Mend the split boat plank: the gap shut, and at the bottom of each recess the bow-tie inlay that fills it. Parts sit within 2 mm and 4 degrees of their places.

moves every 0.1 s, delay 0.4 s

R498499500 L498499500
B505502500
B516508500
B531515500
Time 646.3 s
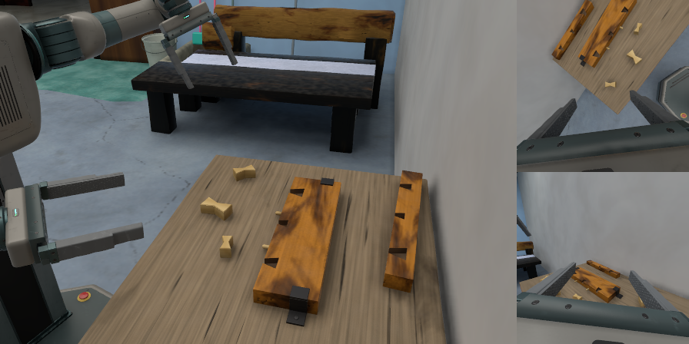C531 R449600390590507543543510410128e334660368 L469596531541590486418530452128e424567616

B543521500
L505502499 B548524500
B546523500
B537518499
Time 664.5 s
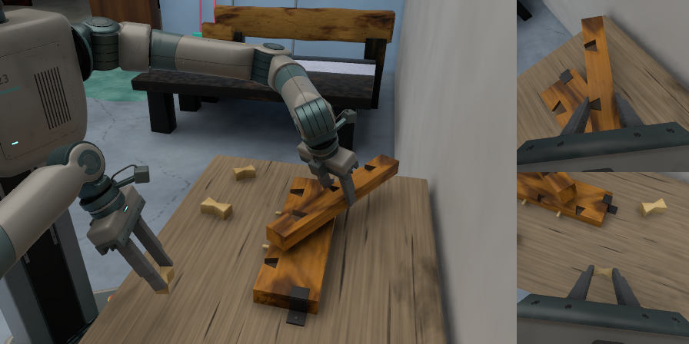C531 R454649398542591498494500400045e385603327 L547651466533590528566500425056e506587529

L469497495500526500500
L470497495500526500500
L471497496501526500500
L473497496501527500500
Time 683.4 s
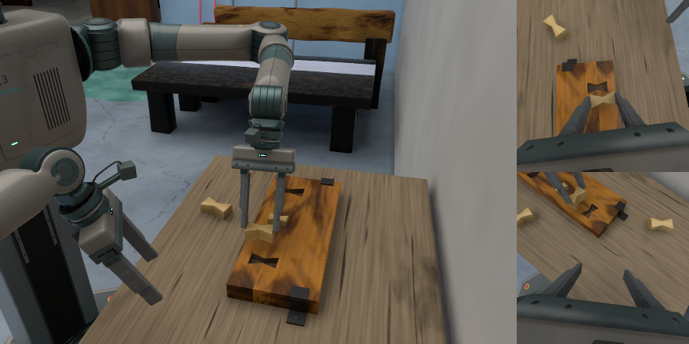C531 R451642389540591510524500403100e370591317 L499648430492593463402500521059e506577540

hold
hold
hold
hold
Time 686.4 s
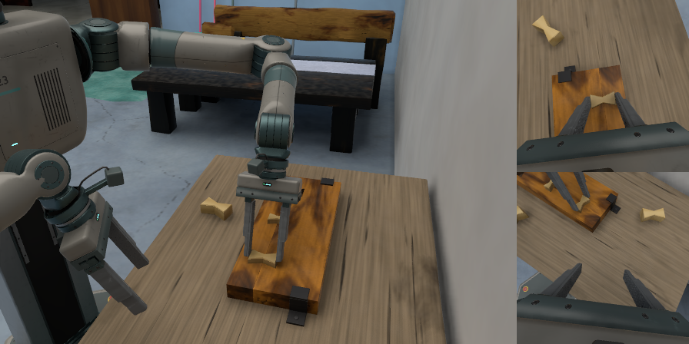C531 R447642385540591507518500402100e366591316 L501659422490592463404500527059e507583531

hold
hold
hold
hold
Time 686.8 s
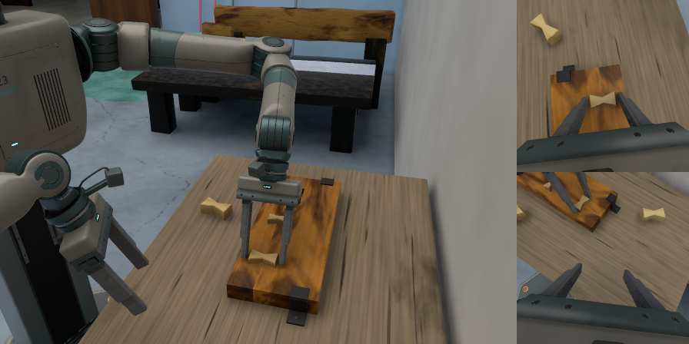C531 R447642385540591507518500402100e366591316 L501661422490592463404500527073e507584531

L499487501
L498476505500500500505
L493464517500501500500
L485462533500503500506
L476472550500506500500e493482545
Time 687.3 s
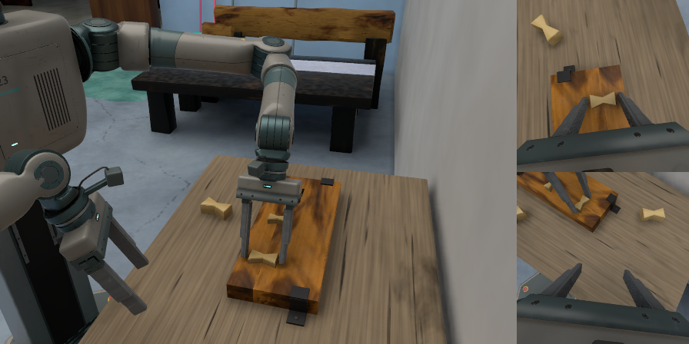C531 R447642385540591507518500402100e366591316 L501660422490592463404500527073e507584531

L468486562500508500506
L465498569501509500500
L463504572501510500507
L462506573501510500500
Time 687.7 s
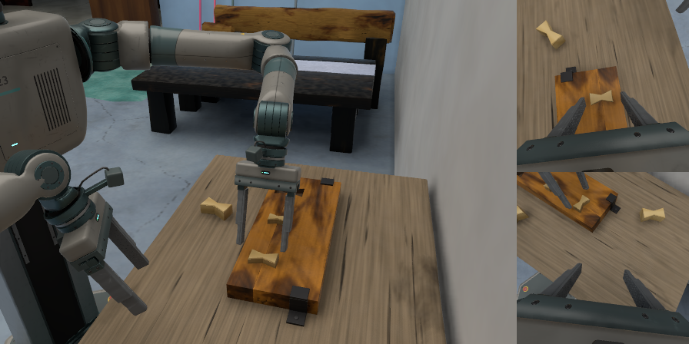C531 R447642385540591507518500402100e366591316 L499652425490592463404500527084e507580535

L462505573501510500506
L462505572501510501500
L463505569501509501500e466496561
L468505558501508501500
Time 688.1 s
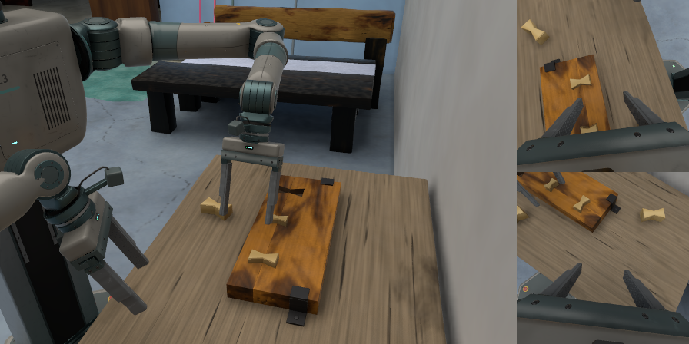C531 R447642385540591507518500402100e366591316 L489649448487592464407501537097e501577559

L475504545501506501503
L483502530
L489501519501503501500
L493500511
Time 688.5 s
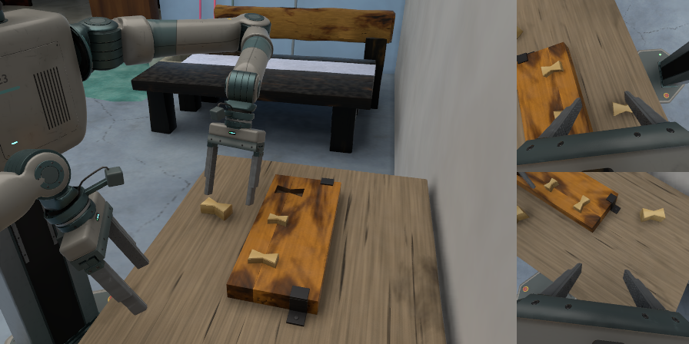C531 R447642385540591507518500402100e366591316 L479650467484593466411501545103e493577574

hold
hold
hold
hold
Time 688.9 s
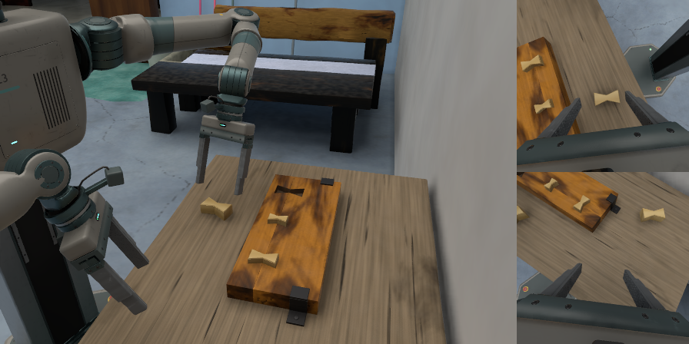C531 R447642385540591507518500402100e366591316 L473652479481593467413500550106e485576585

hold
hold
hold
hold
L499500499
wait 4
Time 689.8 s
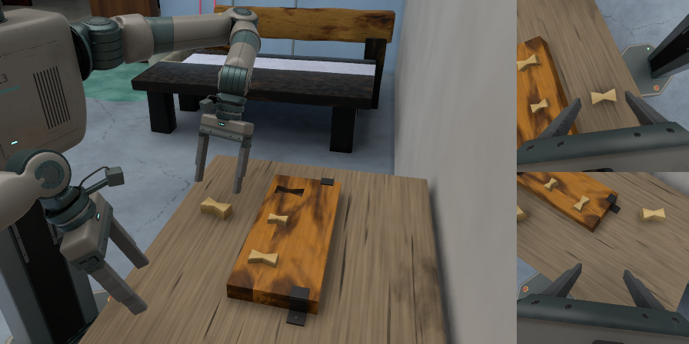C531 R447642385540591507518500402100e366591316 L472652480481593468414500550106e485576586

L498507499500500499495
L497515498500500499488
L496525496
L495530495500500500496
L496529496
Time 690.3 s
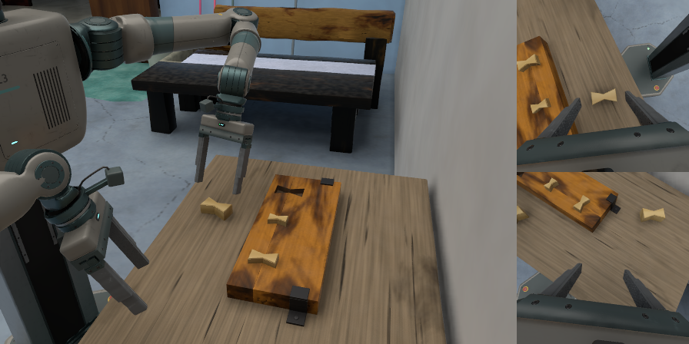C531 R447642385540591507518500402100e366591316 L472652480481593468414500550106e485576585

L496525496
L497518498
L497512498
hold
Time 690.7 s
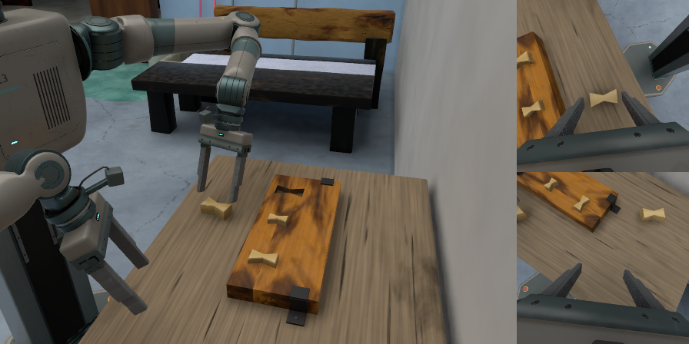C531 R447642385540591507518500402100e366591316 L471659479481593468414500550090e486578584

hold
hold
L499500500500500500469
hold
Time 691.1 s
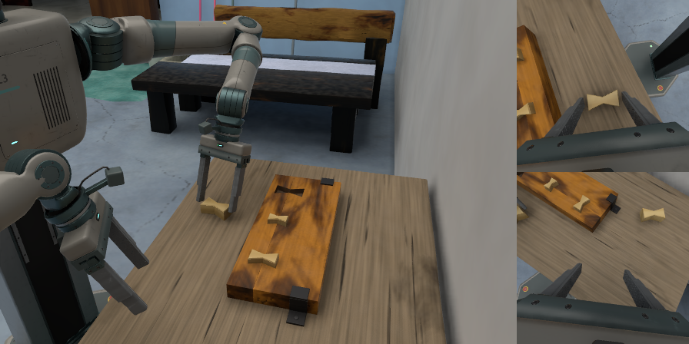C531 R447642385540591507518500402100e366591316 L470665478481593468414500550090e487582582

hold
hold
L499498500
L500491500
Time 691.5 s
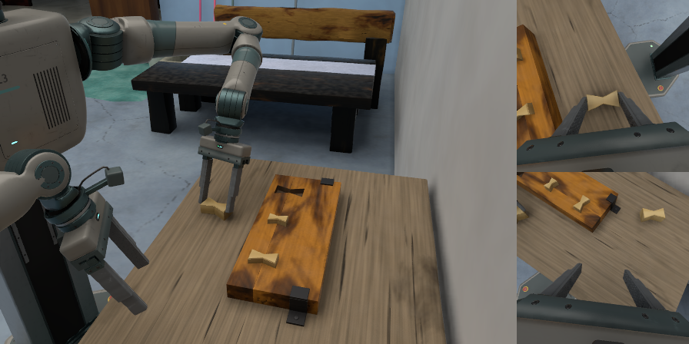C531 R447642385540591507518500402100e366591316 L470666478481593468414500550073e487582582

L501481501
L505467502e498485506
L508457503e497480508
L510458503e497481508
L509465502e498485506
L505477502500500500500
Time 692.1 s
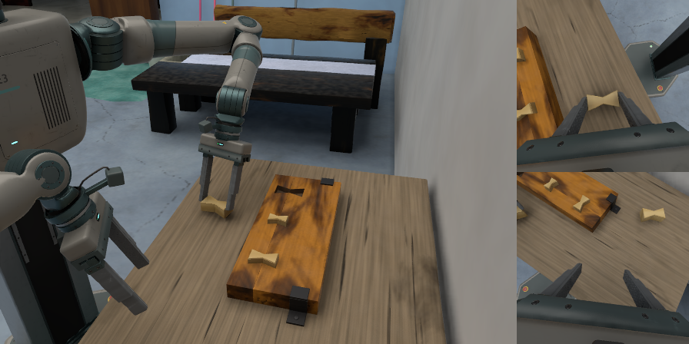C531 R448642385540591507518500402100e366591316 L471662478481593468414500550073e487580582

hold
hold
hold
hold
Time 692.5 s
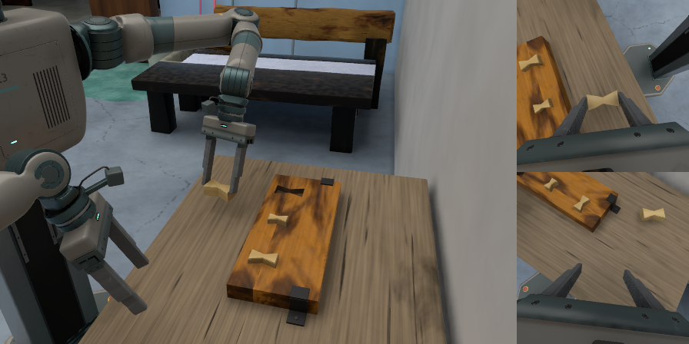C531 R447642385540591507518500402100e366591316 L474651479481593468414500550073e486576584

hold
L511499502500498500500
L525498505500496500500
L545498510500493500500
L560497514500490500500
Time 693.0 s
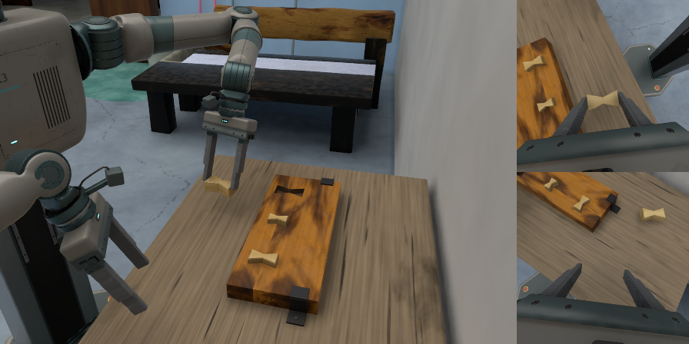C531 R447642385540591507518500402100e366591316 L474649479481593468413500550073e486575585

L571496517500488499500
L576496519500487499500
L577498519500487499500
L573501518500487499500
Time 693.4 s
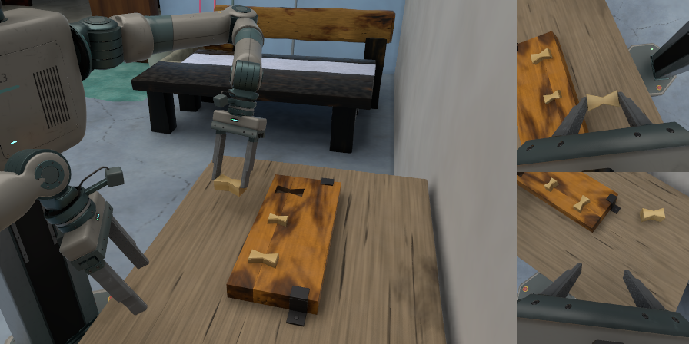C531 R447642385540591507518500402100e366591316 L482649481482593467411500546073e485574586

L557508514500490499500
L539515510500493499500
L521517505500496499500
L510515502
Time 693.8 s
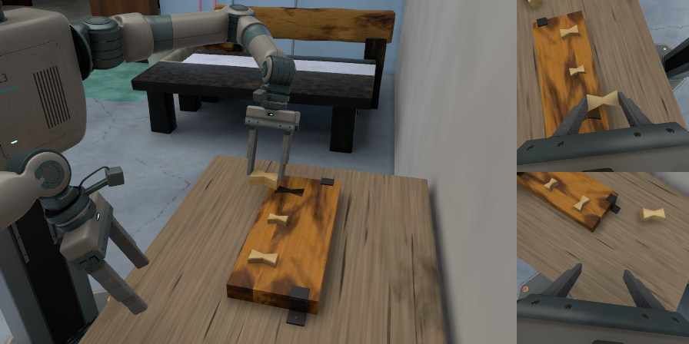C531 R447642385540591507518500402100e366591316 L506648486486593465406499534073e483574588

Le503499497
L500503500
hold
hold
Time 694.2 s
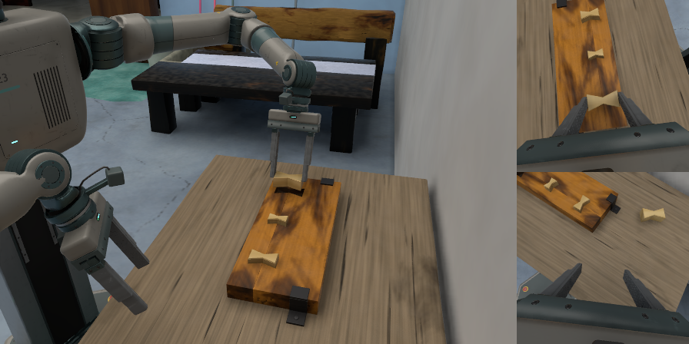C531 R448642385540591507518500402100e366591316 L519653489490593464404500527073e484575587

hold
hold
hold
L499500500
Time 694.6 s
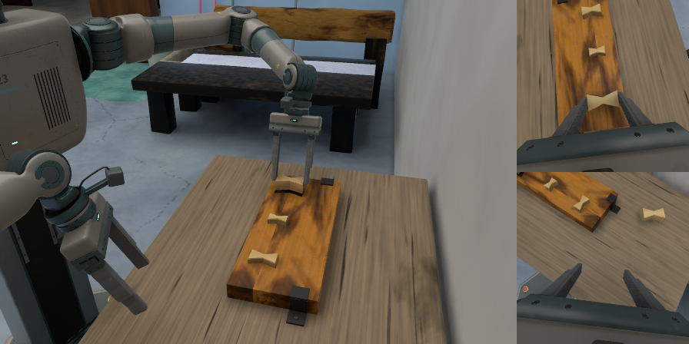C531 R447642385540591507518500402100e366591316 L519654489490593464404500526073e485575587

L498503499
L498505499
L498506499
L499506500
L499507500
L499507500
L499508500
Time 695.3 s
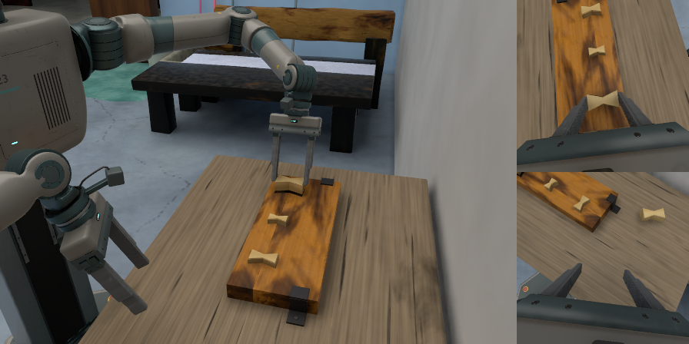C531 R447642385540591507518500402100e366591316 L519655489490593464404500526073e485575586

L499507500
L499507500
L499506500
L499503500
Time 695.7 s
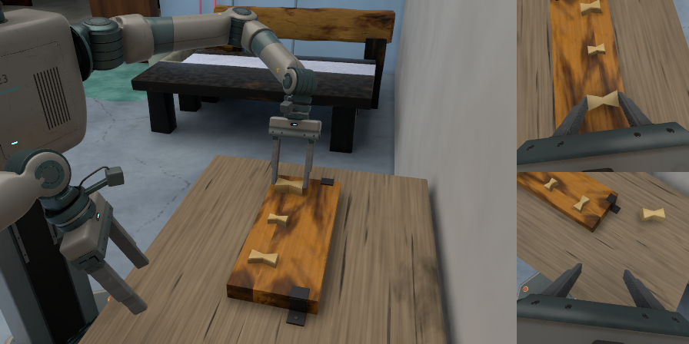C531 R447642385540591507518500402100e366591316 L519658489490593463404500526073e485576586

L499499500501500499514
hold
hold
L499498500500500500500
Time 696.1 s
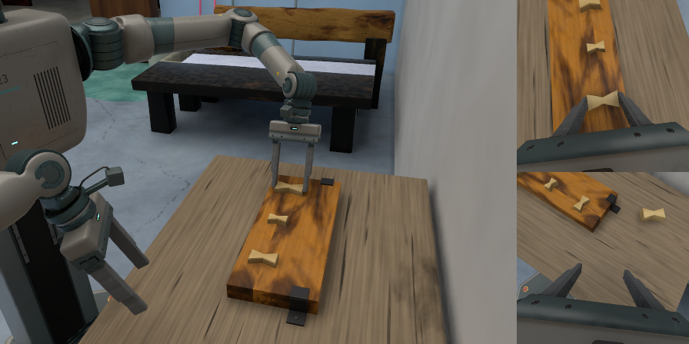C531 R447642385540591507518500402100e366591316 L519660489490593464404500526073e485576586

hold
hold
hold
L499490500
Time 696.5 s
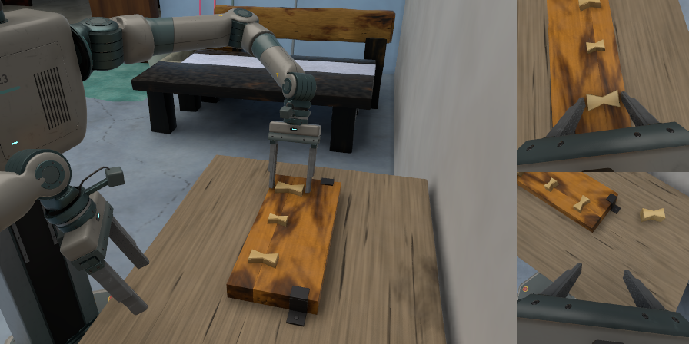C531 R448642385540591507518500402100e366591316 L519660489490593464404500526087e485576585

L500479502
L502463506
L504451511500500500507
L508445520
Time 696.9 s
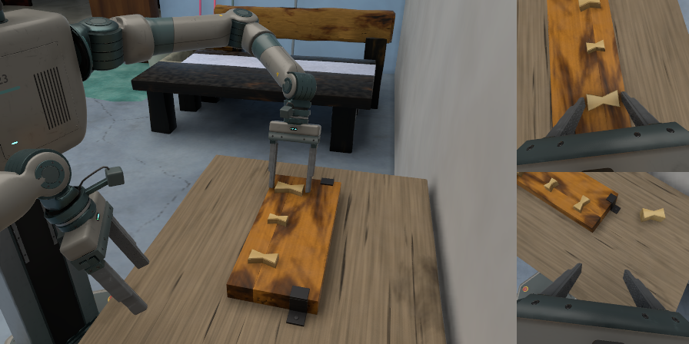C531 R448642385540591507518500402100e366591316 L519660489490593464404500526087e485576586

L512444528500500500504
L514449533
L514455533
L512464528
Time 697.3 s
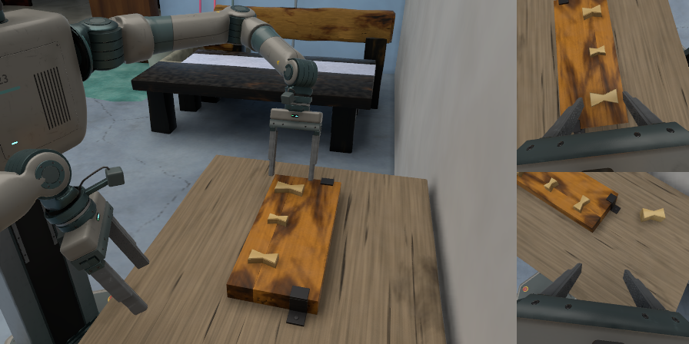C531 R448642385540591507518500402100e366591316 L520650491490593464404500526094e484574587

L509473521
L506482514500500500500
L503488508500500500503
L502493505
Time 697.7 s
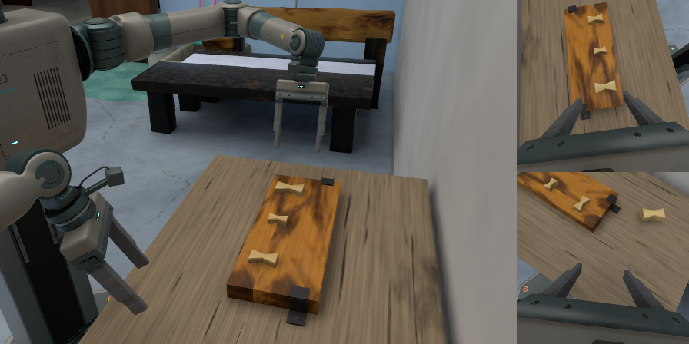C531 R447642385540591507518500402100e366591316 L525633502490593464404500526098e479570593

hold
hold
hold
hold
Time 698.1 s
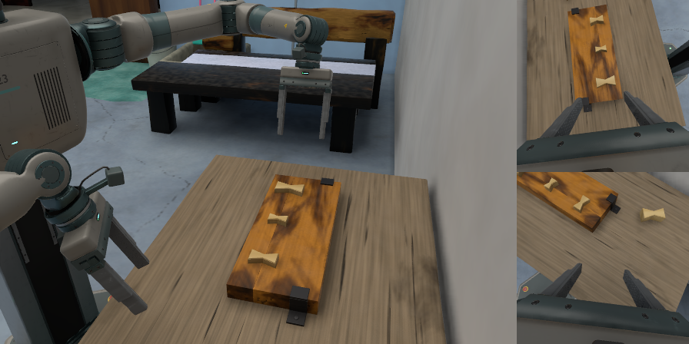C531 R448642385540591507518500402100e366591316 L527629505490593464404500526101e478569594

hold
hold
hold
hold
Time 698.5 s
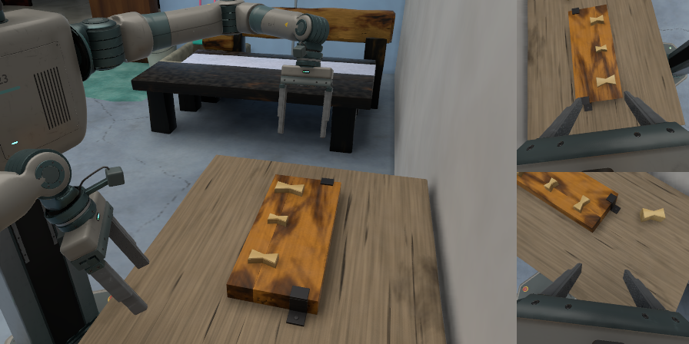C531 R448642385540591507518500402100e366591316 L527629506490593464404500526101e478569594

hold
hold
hold
hold
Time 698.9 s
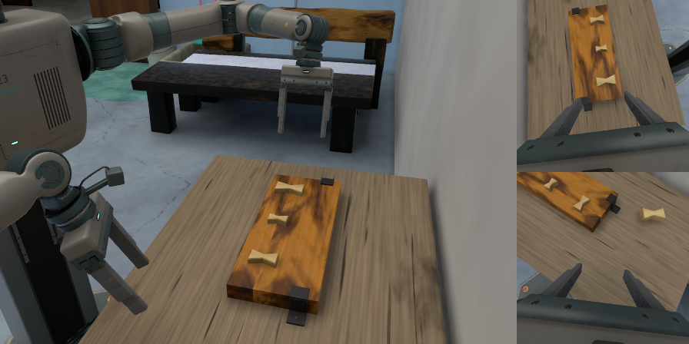C531 R448642385540591507518500402100e366591316 L527629506490593464404500526101e478569594

done
